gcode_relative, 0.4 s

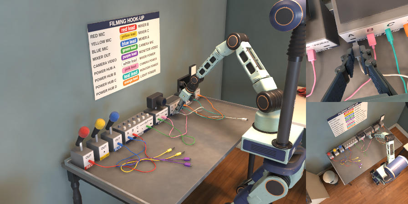R 654 -121 57, 50 0 -87, 0 -100 0, 16. Base. Camera -370 1453 899, 57 -73 -39, -79 -61 -3

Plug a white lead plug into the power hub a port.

G91 G1 X8.7 Y2.2 Z1.7 A-0.4 B-0.3 C0.0 S0.0
